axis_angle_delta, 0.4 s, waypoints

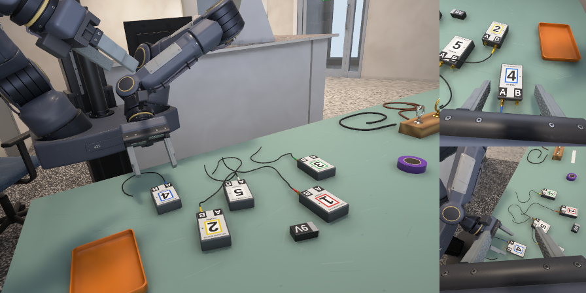R 509 -59 321, -16 72 -67, 98 21 0, 74. L 461 -12 76, 71 -16 -68, -22 -97 0, 74. Camera 1022 -207 362, -76 52 -40, 59 80 -9

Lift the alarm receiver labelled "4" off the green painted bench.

left position: 2.9 -0.5 -5.4; rotation: 0.31 0.84 -0.45 0.3
